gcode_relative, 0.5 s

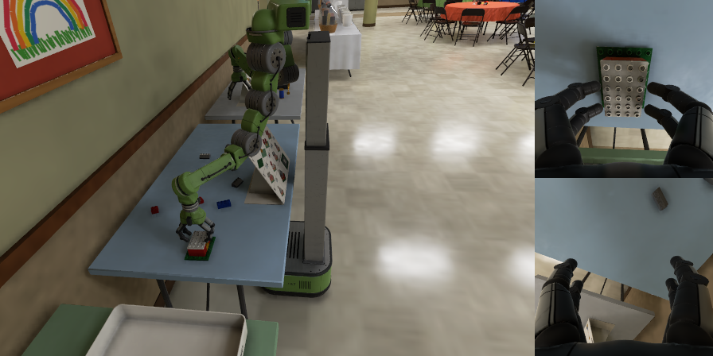R 360 -486 1044, 0 0 -100, 90 43 0, 126, tips 18 -74 147, 18 74 147, -18 74 147, -18 -74 147. L 338 564 823, 0 -1 -100, -100 -4 0, 61, tips 18 38 139, 18 -39 139, -18 -39 139, -18 39 138. Base. Camera -103 1434 1680, 14 -83 -54, -99 -13 -6

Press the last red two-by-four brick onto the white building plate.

T2 G91 G1 X-0.1 Y0.3 Z20.5 A0.0 B0.0 C0.0 S68.9
T2 M100 (thumb) 0.0 1.9 2.3
T2 M100 (index) 0.0 -0.8 2.3
T2 M100 (middle) 0.0 -1.6 2.2
T2 M100 (ring) 0.0 1.4 2.2
